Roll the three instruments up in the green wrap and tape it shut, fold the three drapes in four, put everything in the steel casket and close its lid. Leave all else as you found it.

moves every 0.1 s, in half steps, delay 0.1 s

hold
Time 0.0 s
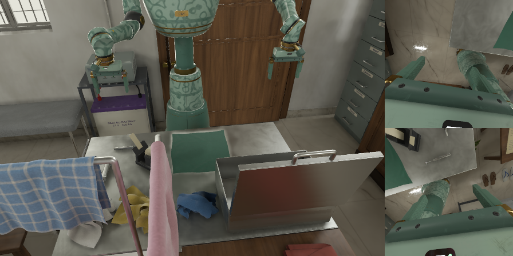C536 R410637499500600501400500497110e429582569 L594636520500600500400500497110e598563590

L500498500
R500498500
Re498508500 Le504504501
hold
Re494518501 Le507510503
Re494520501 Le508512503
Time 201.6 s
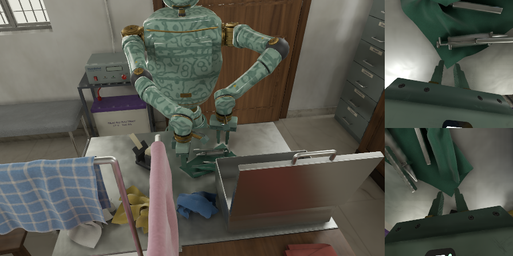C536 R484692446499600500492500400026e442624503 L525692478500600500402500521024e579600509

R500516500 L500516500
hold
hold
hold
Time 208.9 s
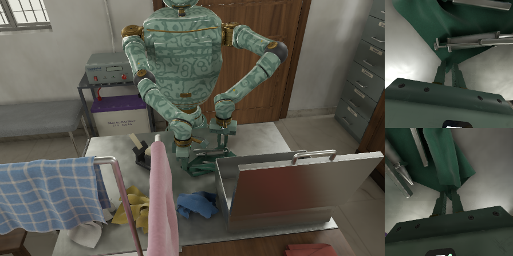C536 R484697446500600500492500400014e444626504 L525697478499600499402500522016e578603509

L502504502
hold
R498504500500500502503
L500506500
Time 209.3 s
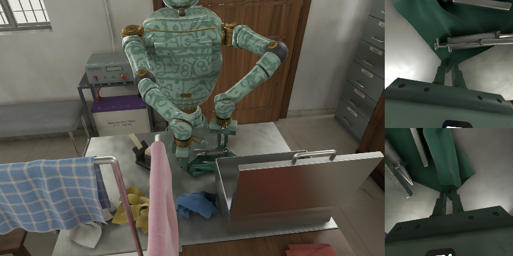C536 R484697446500600500492500400014e445626504 L525697478499600499402499522016e579603509

hold
R498506500500500500497
L500504502
hold
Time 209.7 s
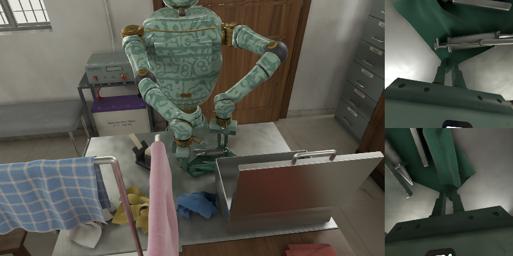C536 R484697446500600500492500400014e445626504 L525697478499600499402500522016e578603509

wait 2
R498504502 L502506500
hold
R498506500500500500503
L500504502
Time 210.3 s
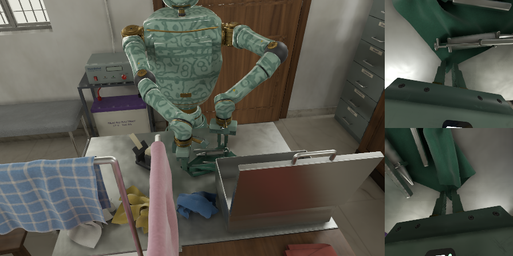C536 R484697446500600500492500400014e445626504 L525697478499600499402499522016e579603509

hold
R498504500500500502497
L500506502
R498506502
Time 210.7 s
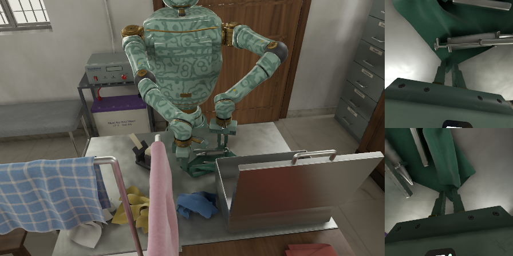C536 R484697446500600500492500400014e445626504 L525697478499600499402500522016e579603509

hold
hold
R498504500
R498504500500500500503 L500504502
R498506500
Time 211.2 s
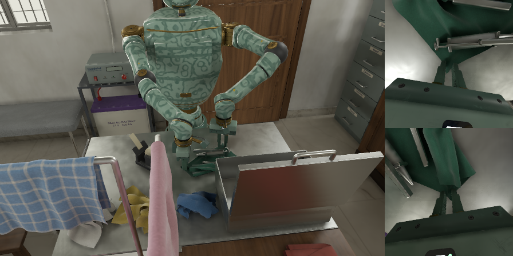C536 R484697446500600500492500400014e445626504 L525697478499600499402500522016e579603509

hold
R498506502500500502497
L500506500
R498504500
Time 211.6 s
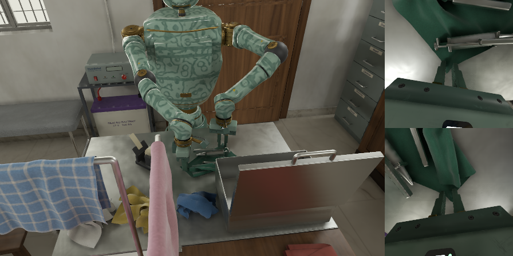C536 R484697446500600500492500400014e445626504 L525697478499600499402500522016e579603509

hold
R498506500
L502504502
hold
hold
R498504500 L500506500
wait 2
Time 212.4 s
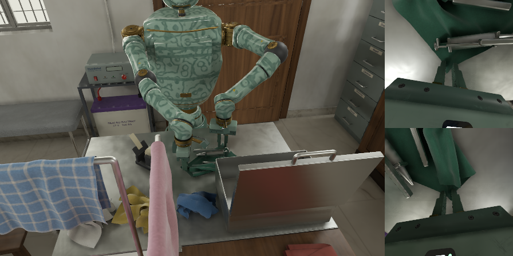C536 R484697446500600500492500400014e445626504 L525697478499600499402500522016e579603509

R498506500 L500504502
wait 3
R498504500 L500506500
hold
hold
R498506500 L502504502
hold
R498506500500500500497 L500506500502500500497
R498506500500500500496
R498504500500500500508
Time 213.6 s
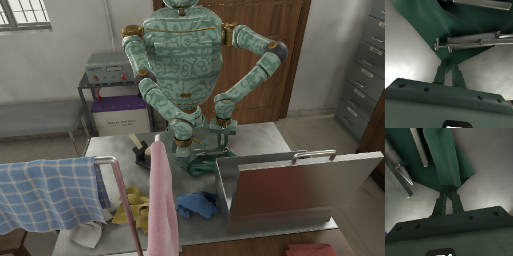C536 R484697446500600500492500400014e445626504 L525697478499600500402499522016e578603509

L502504502500500500497
R498506500
hold
R496506501500502502497 L500506502500500500497
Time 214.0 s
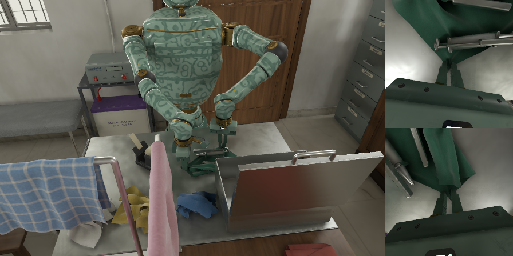C536 R484697446500600500492500400013e445626504 L525697478499600500402499522010e579603509

hold
R498504500500500500500 L502506502500500500506
hold
R498506500500500500495 L500504502502500500495
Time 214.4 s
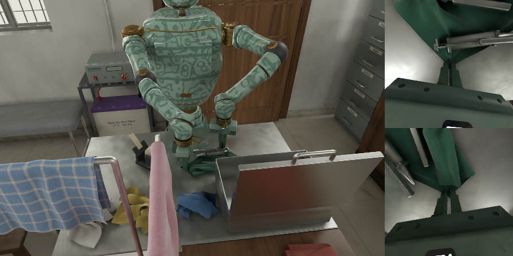C536 R484697446500600500492500400009e445626504 L525697478499600499402499522010e579603509

R498506500500500502495 L500504502502500500495
L502506502
L502506502
hold
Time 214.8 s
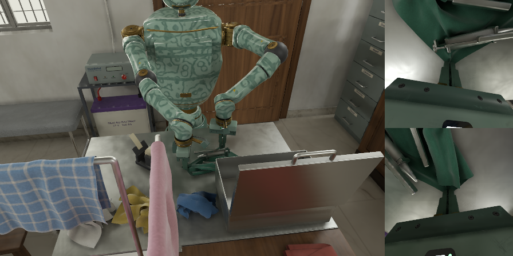C536 R484697446500600500492500400002e446626504 L525697478499600500402499522002e579603509

R496504501
hold
R496506501
L502504502
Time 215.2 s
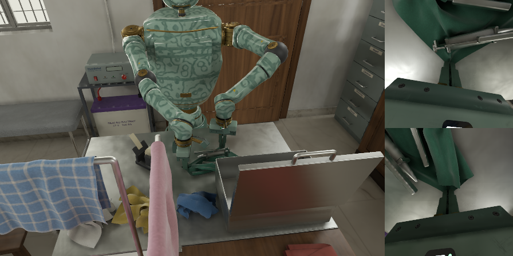C536 R484697446500600500492500400002e445626504 L525697478499600500402499522002e579603509

hold
L502506502
hold
hold
hold
hold
hold
L502504502
R496504501
L502506502
R496506501
hold
hold
L502504502
hold
L502506502
R496504501
hold
hold
R496506501
L502504502
hold
L502506502
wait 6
L502504502
hold
R496504501 L502506502
hold
hold
R498506498
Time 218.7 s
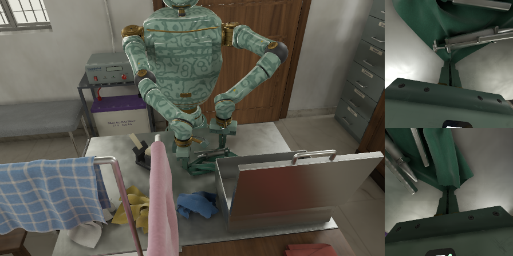C536 R484697446500600500492500400002e445626504 L525697478499600500402499522002e579603509

hold
R496506501 L502504502
hold
R496504501 L502506502
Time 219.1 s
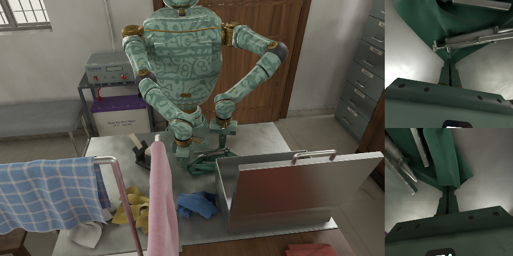C536 R484697446500600500492500400002e446626504 L525697478499600500402499522002e579603509

hold
hold
R496506501
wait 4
L502504502
hold
hold
R496498501 L502498502
R496492503500502500500 L503494504
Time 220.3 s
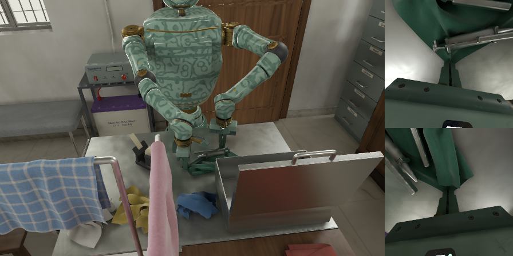C536 R484697446500600500492500400002e445626504 L525697478499600500402499522002e579603509

R498490516500506500500 L508494511500504498500
R497494533498512500500 L515496518500510498500
R496500541498514500500 L518498524502512498500
R496502541500516500500 L518500524502512498500
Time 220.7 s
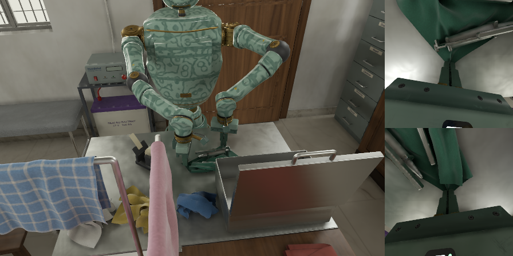C536 R484696450500600499486499401002e437628502 L527696480500600500403500526002e581602510

R498500541502516502500 L517500522502510498500
R496498543502514502500 L517500522502510498500
R496500543500514502500 L517500522500512500500
R496500541500516502500 L515500522500512500500
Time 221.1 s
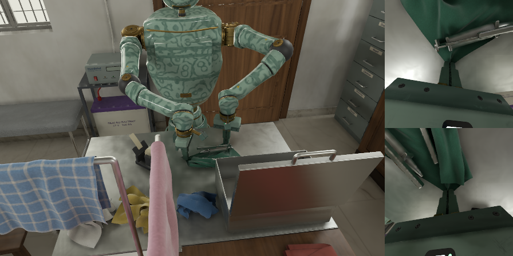C536 R484696459500600500475500403002e428629502 L530696485500600500406500534002e584602512

R498500541500516500500 L517500522502512498500
R498500543500516500500 L517500522502512498500
R496500543500516502500 L515500522500512500500
R496500543500516502500 L517500522500510500500e522508515
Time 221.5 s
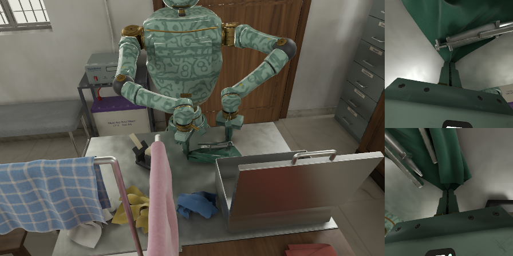C536 R485696468501600500464500407002e422630502 L533696489500600500410500543002e588602515

R498502543500514502500 L517500522502510498500e525512517
R498502543502514502500 L515500520502512498500e523514517
R498498541500516502500 L515500520502512500500
R496500543500516502500 L515500522502512498500
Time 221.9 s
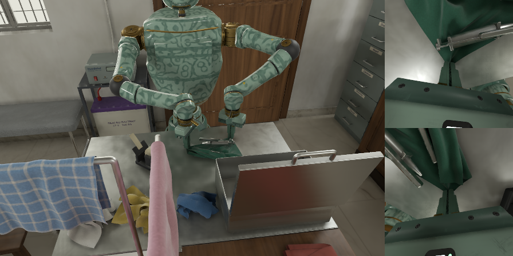C536 R486696478501600500454500411002e419630502 L536696493500600500414500550002e593604518

R498500543500516502500 L517500520500510498500
R498500543500516502500 L515500518500510498500
R498500543500516502500 L515500520502512498500
R498500543500514502500 L515500520502512498500
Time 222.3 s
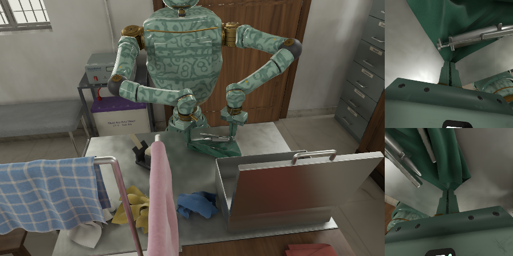C536 R487696486501600500445500416002e417630502 L539696497500600500417500556002e597604521

R498500543500514502500 L517500518500510498500
R500500542501516504500 L515500518500512498500
R500500542501516504500 L515500518500512498500
R498502541500514502500 L515500518502510498500
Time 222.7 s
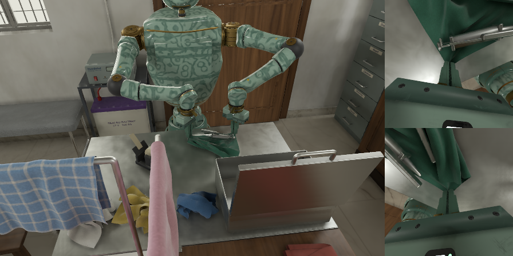C536 R488696495501600500436501423002e416630502 L541696500500600500423500564003e600604524

R496502527500510502500 L512500510502506498500
hold
R494500501
hold
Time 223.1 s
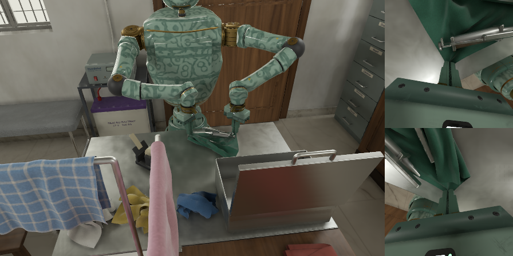C536 R489696501501600500431501428002e417630502 L542696503500600500426499567003e601604526

hold
R496502501 L502502500
R498504500498500502511 L502502500500500498510
L502502500
R496500503500500502500
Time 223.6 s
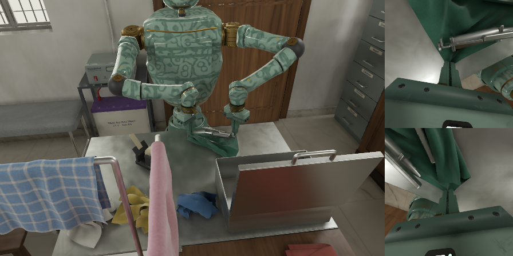C536 R489696501501600500431501428002e417630502 L542696503500600501426499567003e601605525

hold
R500500500
hold
hold
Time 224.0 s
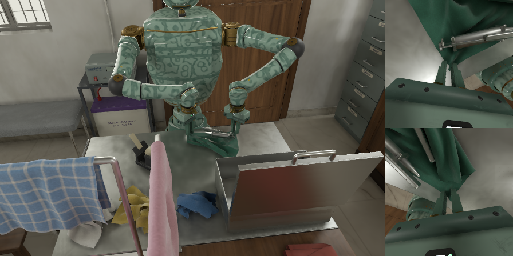C536 R488696501500600500431500428013e417630502 L542696503500600500426500567013e601605525

hold
hold
hold
hold
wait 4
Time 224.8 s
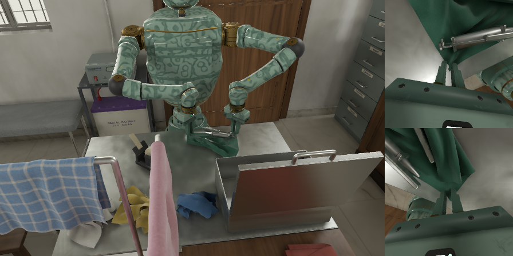C536 R489696501500600500431500428013e417630502 L542696503500600500426500567013e601605525

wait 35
R500498502500500500513 L500498502500500500513
hold
hold
R500500500 L500500500
R500496500 L500496500
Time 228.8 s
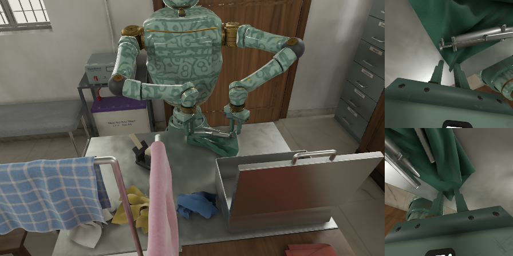C536 R489696501500600500431500428026e417630502 L542696503500600500426500567026e601605525

R500476502 L500476500
R498456502500500500504 L500454502500500500504
R498446500 L500446502
R500448498500498500507 L500446498500502500507
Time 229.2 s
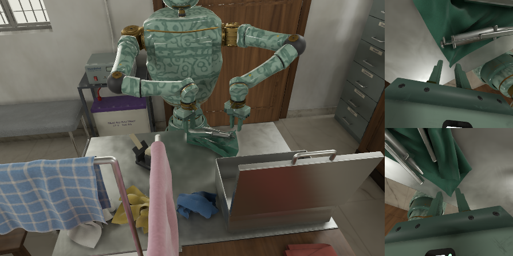C536 R488690501500600500431500428030e417626501 L543690503500600500426500567030e602602526

R500458486500488502500 L500456484500512500500
R500468472500476502507 L500468472500524498507
R499472466500470500500 L501474467500528498500
R499474466500470500507 L501474465500530500508
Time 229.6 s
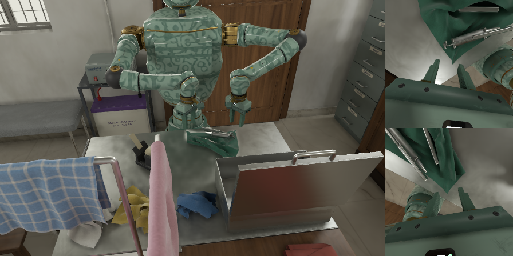C536 R489682498499600500438500422045e417620499 L543682499501600500433500574044e602597527

R499474468500470500500 L503474465500530500500
R501472465500470502507 L503472465500530500507
R499472466500470502500 L501472467500528500500
R499474466500470500507 L501474467500528500507
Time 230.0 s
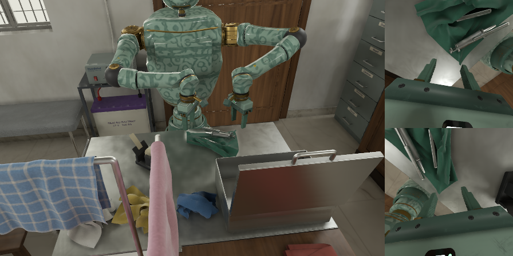C536 R488676490499600501458500409059e417617499 L543676492501600500451500587059e601595526

R499474466500470500500 L501474465500530500500
R501474465498470500507 L503472465500530498507
R501472467498470500500 L503472465500528498500
R499472468500470500507 L501474467500528500507
